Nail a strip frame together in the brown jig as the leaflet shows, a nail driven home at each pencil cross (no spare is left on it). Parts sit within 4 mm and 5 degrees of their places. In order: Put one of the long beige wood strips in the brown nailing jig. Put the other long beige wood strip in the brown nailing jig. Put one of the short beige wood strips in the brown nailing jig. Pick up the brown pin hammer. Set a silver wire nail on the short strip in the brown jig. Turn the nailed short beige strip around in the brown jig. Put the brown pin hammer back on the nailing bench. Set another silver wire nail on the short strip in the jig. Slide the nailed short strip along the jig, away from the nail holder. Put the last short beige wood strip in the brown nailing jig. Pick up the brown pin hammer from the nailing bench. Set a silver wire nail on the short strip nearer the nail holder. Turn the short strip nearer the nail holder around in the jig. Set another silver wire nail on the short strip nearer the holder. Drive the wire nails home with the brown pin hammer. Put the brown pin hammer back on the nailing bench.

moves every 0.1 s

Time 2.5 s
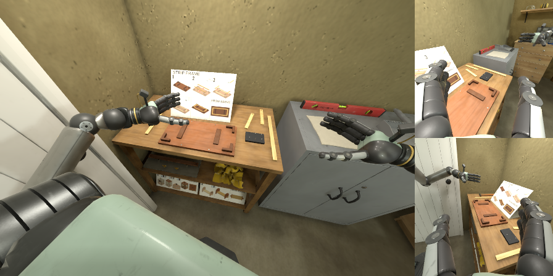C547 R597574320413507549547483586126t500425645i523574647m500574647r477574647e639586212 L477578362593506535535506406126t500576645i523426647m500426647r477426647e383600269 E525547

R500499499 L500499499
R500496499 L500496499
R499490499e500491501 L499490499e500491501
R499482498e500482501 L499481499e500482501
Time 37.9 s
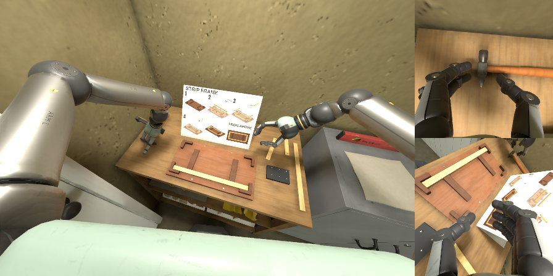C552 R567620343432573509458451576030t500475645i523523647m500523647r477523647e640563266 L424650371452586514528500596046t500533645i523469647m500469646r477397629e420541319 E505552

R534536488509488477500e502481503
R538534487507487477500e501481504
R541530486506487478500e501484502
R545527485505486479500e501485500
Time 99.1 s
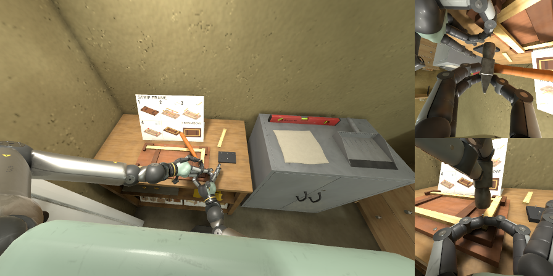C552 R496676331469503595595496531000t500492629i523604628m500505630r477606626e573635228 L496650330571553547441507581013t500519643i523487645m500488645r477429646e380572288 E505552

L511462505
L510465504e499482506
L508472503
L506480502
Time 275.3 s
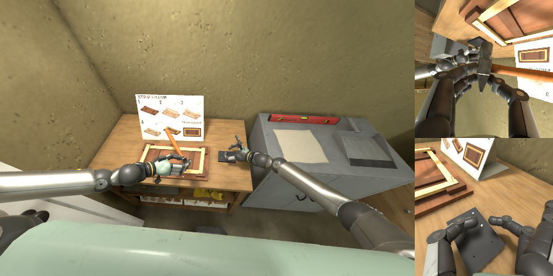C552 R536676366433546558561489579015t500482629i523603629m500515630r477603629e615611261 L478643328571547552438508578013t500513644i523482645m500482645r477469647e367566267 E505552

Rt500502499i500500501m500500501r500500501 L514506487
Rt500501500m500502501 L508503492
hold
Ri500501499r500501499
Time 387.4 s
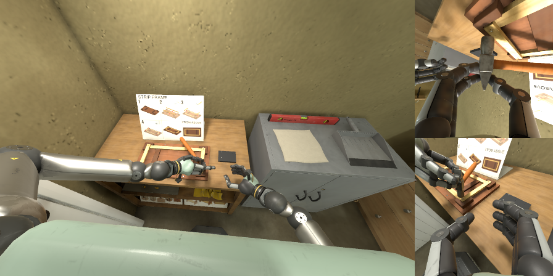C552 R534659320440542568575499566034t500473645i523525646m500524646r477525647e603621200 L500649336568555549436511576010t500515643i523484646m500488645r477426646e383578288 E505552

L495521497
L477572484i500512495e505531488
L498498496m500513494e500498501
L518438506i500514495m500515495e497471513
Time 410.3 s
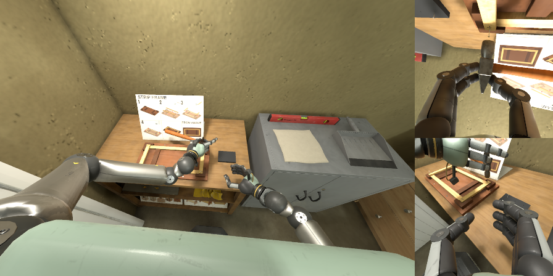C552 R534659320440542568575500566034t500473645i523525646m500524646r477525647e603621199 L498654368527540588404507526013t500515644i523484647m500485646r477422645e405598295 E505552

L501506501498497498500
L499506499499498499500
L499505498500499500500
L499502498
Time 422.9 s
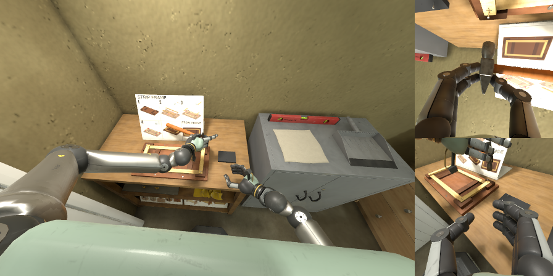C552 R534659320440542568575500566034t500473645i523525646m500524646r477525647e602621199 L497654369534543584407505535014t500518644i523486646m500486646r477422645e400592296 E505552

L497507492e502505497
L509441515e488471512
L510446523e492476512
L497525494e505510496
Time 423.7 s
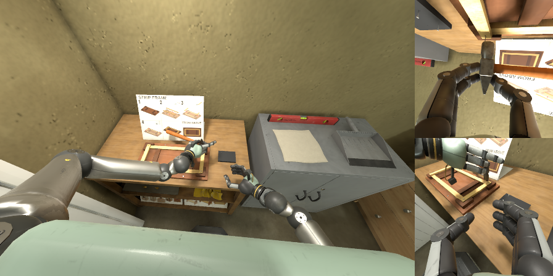C552 R534659320440542568575499566034t500473645i523525646m500524646r477525647e603621201 L497652370534542584407505535014t500518644i523486646m500487646r477422645e401592298 E505552

L501506501e502503499
L488583469e516537484
L491545478e509521491
L504461506e491480508
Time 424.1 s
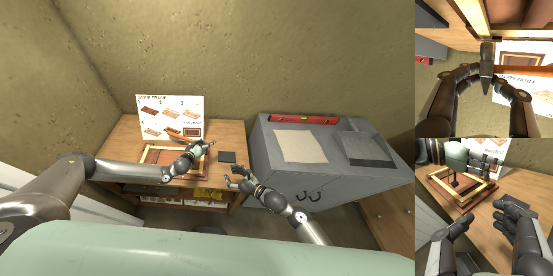C552 R534659320440542568575499566034t500473645i523525646m500524646r477525647e603621200 L496659368535540585407506535014t500518644i523485646m500487646r477422645e402596296 E505552

L511433525e489469515
L504487509e499495503
L489573474e514533486
L490561473e512528488
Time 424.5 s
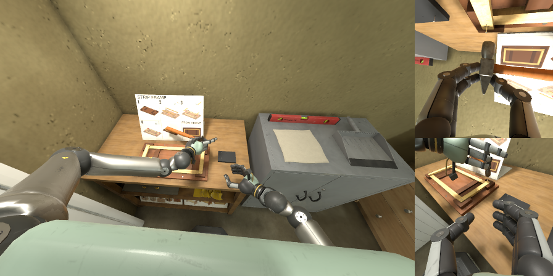C552 R534659320440542568575500566034t500473645i523525646m500524646r477525647e602621198 L496659368534542584406506535014t500518644i523486646m500486646r477422645e401595295 E505552

L503471503e495487506
R500501501 L500499504500499500500
hold
hold
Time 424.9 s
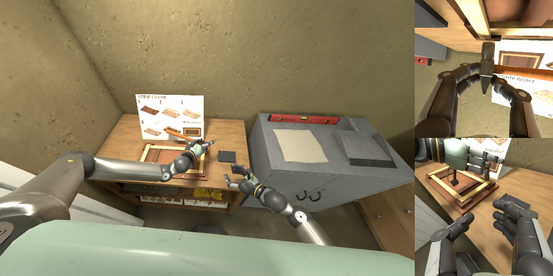C552 R534659320440542568575500566034t500473645i523525646m500524646r477525647e603621199 L496658369534540585406507534014t500518644i523486646m500487646r477422645e402595296 E505552

hold
hold
L501492501500501501500
L503481505
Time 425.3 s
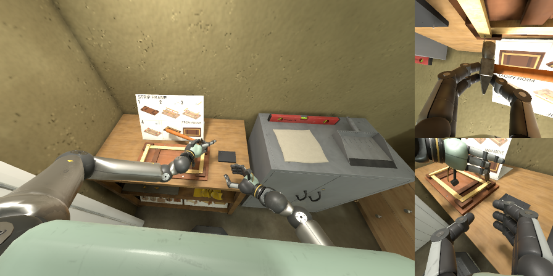C552 R534659320440542568575500566034t500473645i523525646m500524646r477525647e603621200 L496657369534540585406506535014t500518644i523486646m500487646r477422645e402595296 E505552

L505471508500500501500
L505469507499501501500
L505468507
L504469507500501501500e496484507
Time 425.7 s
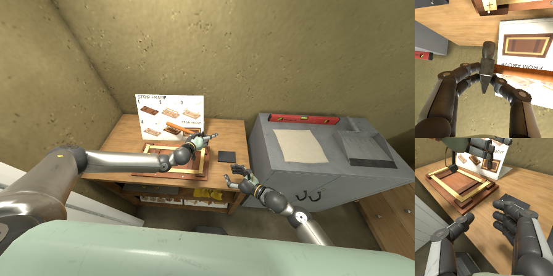C552 R534659320440542568575500566034t500473645i523525646m500524646r477525647e603621199 L498645372535542584407506535014t500518644i523486646m500487646r477422645e399589297 E505552

L504473505e497486507
L503478505500500501500
L501488502
hold
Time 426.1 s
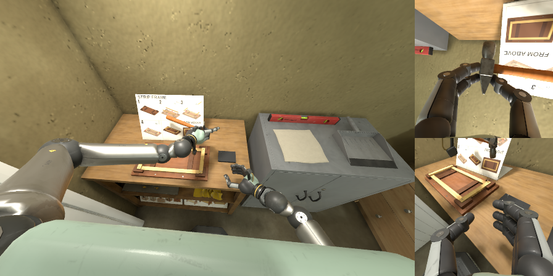C552 R534659320440542568575500566034t500473645i523525646m500524646r477525647e603621199 L500636375534542584407505536014t500518644i523486646m500487646r477422645e398585299 E505552

L500498498
hold
hold
L500499499
hold
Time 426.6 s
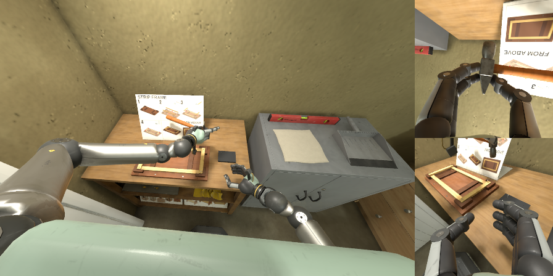C552 R534659320440542568575500566034t500473645i523525646m500524646r477525647e603621199 L500636375535542584407505536014t500518644i523486646m500487646r477422645e398585299 E505552

L500500499
hold
hold
hold
L493547482499499499500
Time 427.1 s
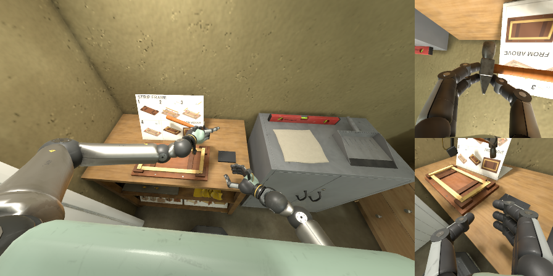C552 R534659320440542568575500566034t500473645i523525646m500524646r477525647e603621199 L500637375535542584407505536014t500518644i523486646m500487646r477422645e398585299 E505552

L486595466498497499500e518543483
L486584467499497499500e518538485
L500490501501498499500e501497502
L511438521e488471513
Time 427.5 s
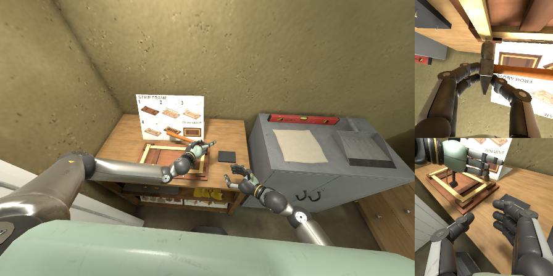C552 R534659320440542568575499566034t500473645i523525646m500524646r477525647e603621201 L496658368533543584406508533014t500518644i523486646m500487646r477422645e402595297 E505552

L510446524e492477512
L496527490e504510496
L485588465e516538483
L493534482e507516492
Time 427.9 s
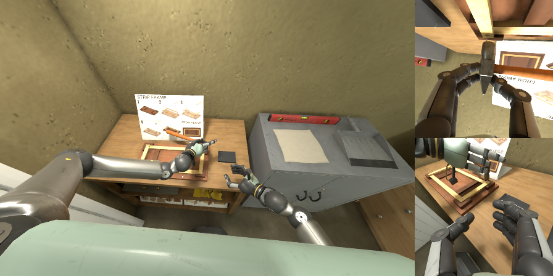C552 R534659320440542568575500566034t500473645i523525646m500524646r477525647e602621199 L496659368533541585406509532014t500518644i523485646m500486646r477422645e402596295 E505552

L505461508e491480508
L513430528e489468515
L505478512e498490506
L491562477e511526489
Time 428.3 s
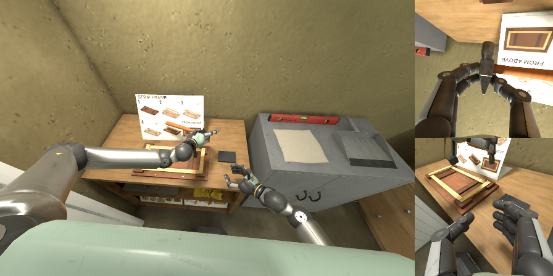C552 R534659320440542568575500566034t500473645i523525646m500524646r477525647e602621199 L498646372532543584406508532014t500517644i523486646m500486646r477422645e400589298 E505552

L487577467e514534485
L498497495
L509443517e488472512
L511440527e491473513
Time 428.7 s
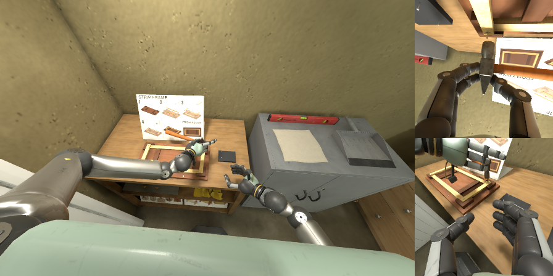C552 R534659321440542568575499566034t500473645i523525646m500524646r477525647e603621201 L498650371533543584406508532014t500518644i523486646m500486646r477422645e401591299 E505552

L499513497e503504499
L486585468e515536484
L490550476e510523490
L503471503e493485506
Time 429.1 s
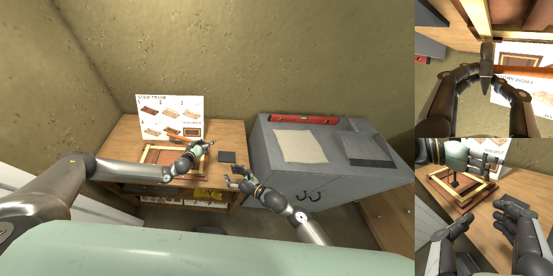C552 R534659320440542568575499566034t500473645i523525646m500524646r477525647e603621200 L496659368533541585406509532014t500518644i523485647m500486646r477422645e403596297 E505552

L513430527e488467515
L507461519e495483508
L493548482e508520492
L486585465e516538484
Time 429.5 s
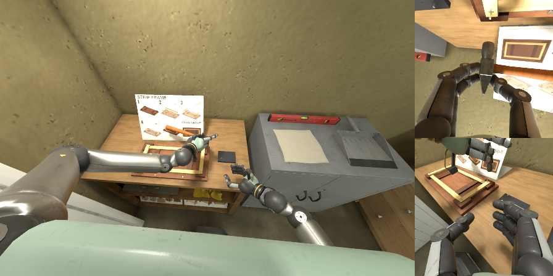C552 R534659320440542568575500566034t500473645i523525646m500524646r477525647e602621198 L497654369532544584406508532014t500517644i523486646m500486646r477422645e401592296 E505552

L495514489e504508497
L507452512e489475510
L513434529e490470514
L502496504e500498501
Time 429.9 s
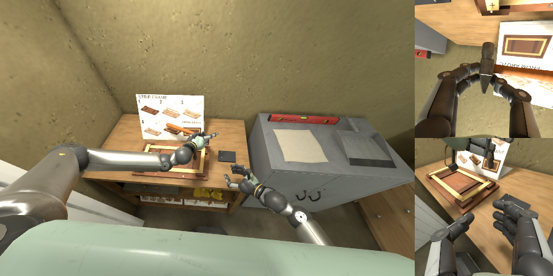C552 R534659320440542568575500566034t500473645i523525646m500524646r477525647e603621200 L499644373533543584406508532014t500518644i523486646m500486646r477422645e400588299 E505552

L488574472e513532486
L488564471
L501480501
L512434523e487468514
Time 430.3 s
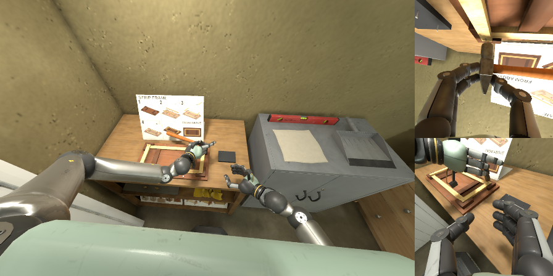C552 R534659320440542568575499566034t500473645i523525646m500524646r477525647e603621201 L497657368533543584406507533014t500518644i523486646m500486646r477422645e402594298 E505552

L510450523e493477512
L496531490e506512496
L485588465e516539483
L492533482e507516493
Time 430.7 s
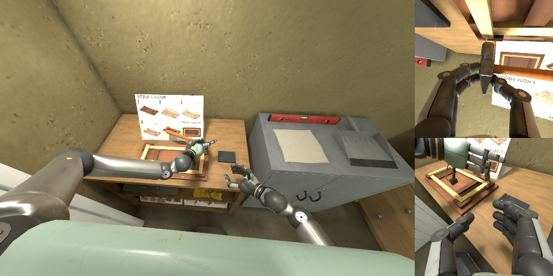C552 R534659320440542568575500566034t500473645i523525646m500524646r477525647e602621199 L496659368533541585406509532014t500518644i523485646m500486646r477422645e403595296 E505552

L505461507e491479508
L513430529e489468515
L505478513e497490505
L491561477e511526489
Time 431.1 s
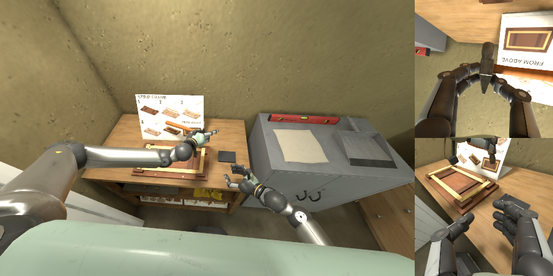C552 R534659320440542568575500566034t500473645i523525646m500524646r477525647e602621199 L498645373532543584406508532014t500517644i523486646m500486646r477422645e400588299 E505552

L487578466e515535485
L498494496
L509442518e488471512
L511440527
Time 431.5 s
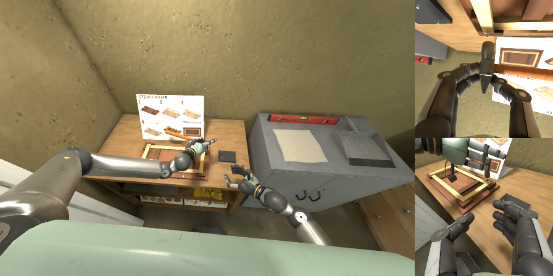C552 R534659321440542568575499566034t500473645i523525646m500524646r477525647e603621201 L498649371532543584406508532014t500518644i523486646m500486646r477422645e401590300 E505552

L499516496
L487585468e516537485
L490549477
L503470504
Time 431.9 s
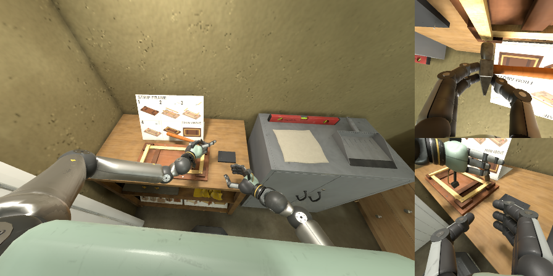C552 R534659320440542568575499566034t500473645i523525646m500524646r477525647e603621200 L496659368533541585406509532014t500518644i523485647m500486646r477422645e403595297 E505552

L513429526e487467515
L507462518e495482509
L493548483e509519493
L486585465e517539484
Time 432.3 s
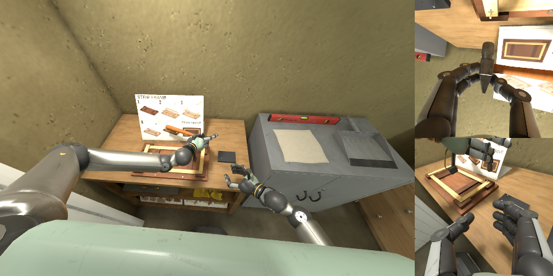C552 R534659320440542568575500566034t500473645i523525646m500524646r477525647e602621198 L497654369532544584406508532014t500517644i523486646m500486646r477422645e401591297 E505552

L495515489e504509496
L507451512e489475510
R501501503 L501502508502499498500e504505500
R501499503 Le509518493
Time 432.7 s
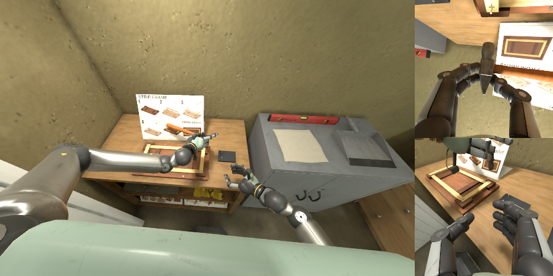C552 R534659320440542568575500566034t500473645i523525646m500524646r477525647e603621200 L497653371533541585406509532014t500517644i523487646m500486646r477422645e402592298 E505552

R500499499
hold
hold
L501487502
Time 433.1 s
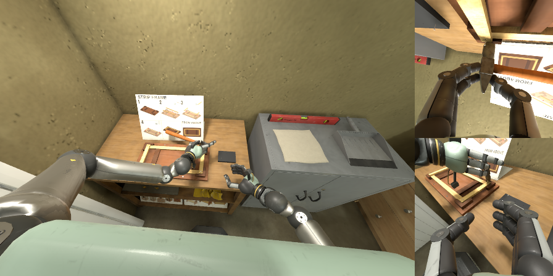C552 R534659320440542568575500566034t500473645i523525646m500524646r477525647e603621199 L496659368533540585406509532014t500517644i523486646m500486646r477422645e403595297 E505552

L503477506
L504470508500500501500
L504469507
L504467508499500501500e495484507
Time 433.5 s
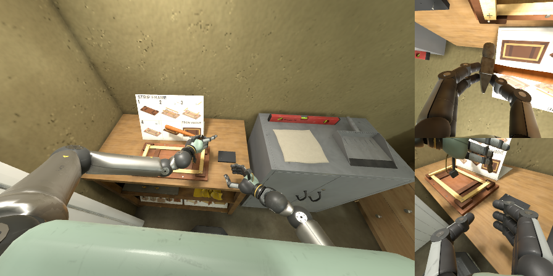C552 R534659320440542568575500566034t500473645i523525646m500524646r477525647e603621199 L498648371532541585406508532014t500517644i523486646m500486646r477422645e401591298 E505552

L504469508e495483507
L503472507
L503477505500501501500
L502486502
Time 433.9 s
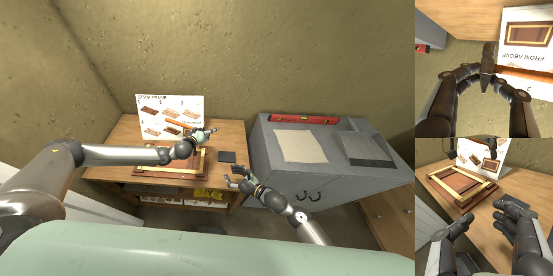C552 R534659320440542568575500566034t500473645i523525646m500524646r477525647e603621199 L499637374532542585406508532014t500517644i523486646m500486646r477422645e399585300 E505552

hold
hold
hold
L501499500497500501500
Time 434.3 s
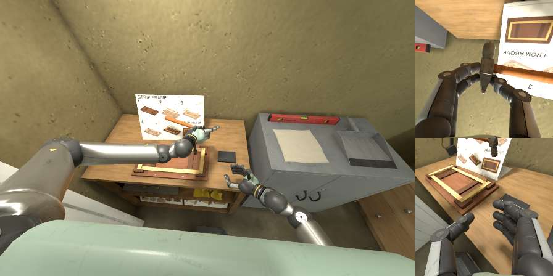C552 R534659320440542568575500566034t500473645i523525646m500524646r477525647e603621199 L499636375533542584406508532014t500517644i523486646m500486646r477422645e399584300 E505552

L501499501493500502500
L501499501490500502500
L501499501489500503500
L500499501491500503500
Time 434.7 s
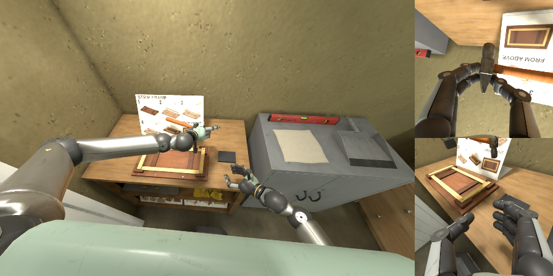C552 R534659320440542568575500566034t500473645i523525646m500524646r477525647e603621199 L500637375531554578406509531014t500517644i523486646m500486646r477422645e399584301 E505552

L500498501493500502500
L500499500496500501500
hold
hold
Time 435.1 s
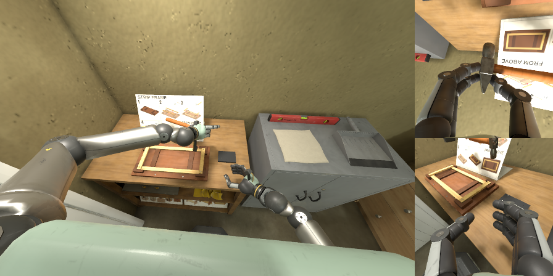C552 R534659320440542568575500566034t500473645i523525646m500524646r477525647e602621199 L500637376530560574405510531014t500517644i523486646m500486646r477422645e400584301 E505552

hold
L500498498500500501500
L499504496
L495537486500500500500
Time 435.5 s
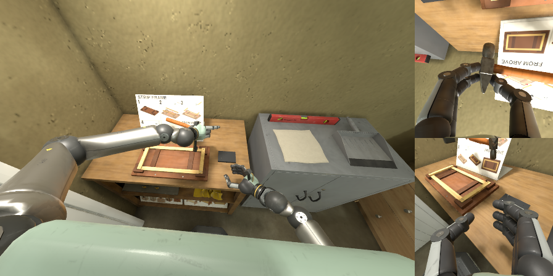C552 R534659320440542568575500566034t500473645i523525646m500524646r477525647e602621199 L500639375530560574405510531014t500517644i523486646m500486646r477422645e400584301 E505552

L489573474e499520487
L485589467e504526486
L492537484e502511494
L502478503e497491504
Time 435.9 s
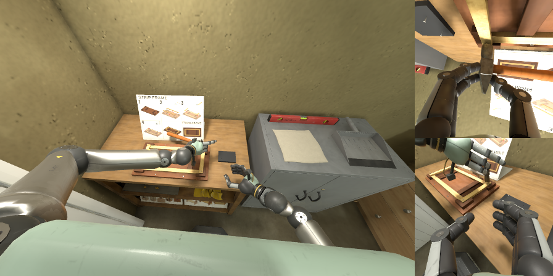C552 R534659321440542568575499566034t500473645i523525646m500524646r477525647e603621201 L497659369530559575405510531014t500517644i523486646m500486646r477422645e400591299 E505552

L512439525e501481514
L511437526
L500501497
L490564472
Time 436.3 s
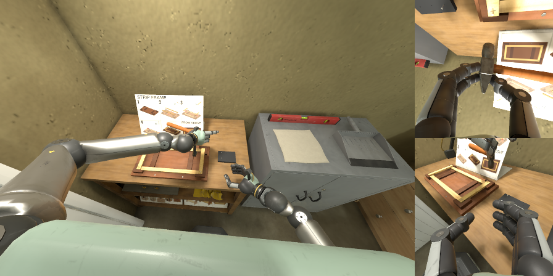C552 R534659319440542568575500566034t500473645i523525646m500524646r477525647e602621199 L498650371530561573405510531014t500517644i523486646m500486646r477422645e399586299 E505552

L485581466e505526486
L494519491e502504498
L504470509e498487507
L514432531e502479516
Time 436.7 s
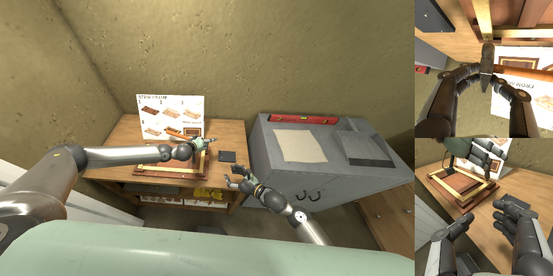C552 R534659320440542568575499566034t500473645i523525646m500524646r477525647e603621200 L498651372530560574405510531014t500517644i523486646m500486646r477422645e400589299 E505552

L510446522
L497515491
L488572468
L486571470
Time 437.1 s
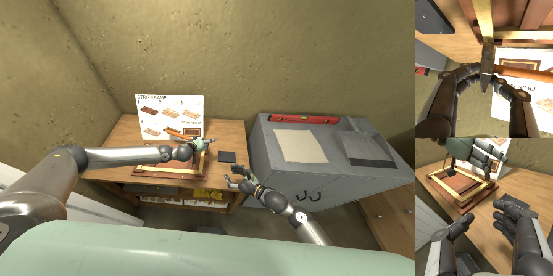C552 R534659320440542568575500566034t500473645i523525646m500524646r477525647e603621199 L497659369530559575405511530014t500517644i523486646m500486646r477422645e400590298 E505552

L497507496e501501500
L506462514e499484510
L514427533e502477517
L507459516
